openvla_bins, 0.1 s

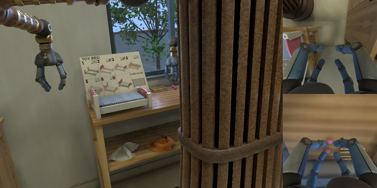R 261 -112 1485, 8 96 25, -91 -3 42, 44, tips 0 -32 179, 31 0 178, 0 31 179, -31 0 178. L -442 -38 972, 8 96 26, -41 27 -87, 61, tips 0 40 178, 40 0 179, 0 -41 179, -40 0 178. Base. Camera 1144, -8 -96 -26

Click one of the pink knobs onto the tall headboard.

128 129 128 128 128 128 57 128 128 128 128 128 128 128 128 128 128 128 128 128 128 128 128 128 128 79 128 128 128 128 128 128 128 128 128 128 128 128 128 128 128
